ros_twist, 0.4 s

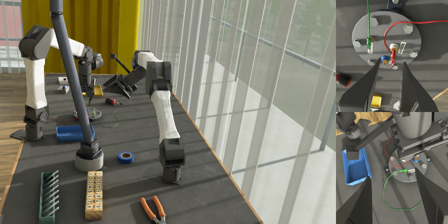R 350 145 172, -40 65 -65, 86 51 -2, 75. L 332 242 73, 19 13 -97, -56 83 0, 38. Camera -918 -594 690, 87 30 -39, 36 -93 10

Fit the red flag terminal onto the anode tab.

right_twist: {linear: {x: 0.000, y: 0.000, z: 0.000}, angular: {x: 0.00, y: 0.00, z: 0.00}}
right_gripper: {position: 0.075}
left_twist: {linear: {x: -0.021, y: 0.011, z: 0.135}, angular: {x: 0.00, y: -0.02, z: 0.00}}
left_gripper: {position: 0.075}
